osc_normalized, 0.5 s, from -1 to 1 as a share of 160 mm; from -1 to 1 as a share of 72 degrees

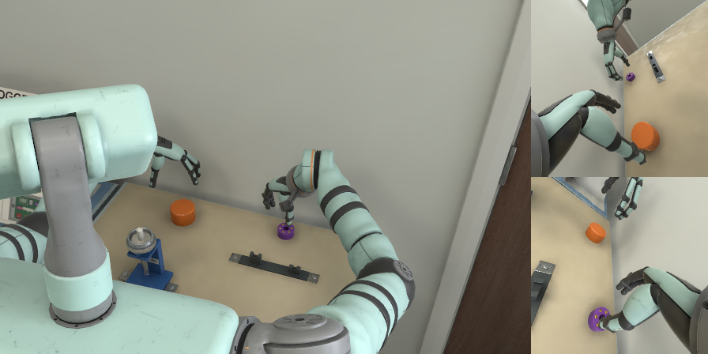R 625 -86 64, 0 0 -100, 63 78 0, 54, tips 13 7 105, 17 73 105, 3 73 106. L 606 143 118, -3 -2 -100, -40 92 -1, 78, tips 13 6 104, 18 -85 105, 4 -85 106. Base. Camera -299 -282 931, 75 19 -63, 25 -97 1

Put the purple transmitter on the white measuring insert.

[0.015, -0.075, 0.001, 0.003, 0.000, -0.039, -0.47, 0.000, 0.000, 0.000, 0.000, 0.000, 0.000, 0.000, 0.000, 0.000, 0.068, -0.040, -0.271, 0.010, -0.015, -0.069, -0.94, 0.000, 0.000, 0.000, 0.000, 0.000, 0.000, 0.000, 0.000, 0.000, 0.000, 0.000, 0.000]
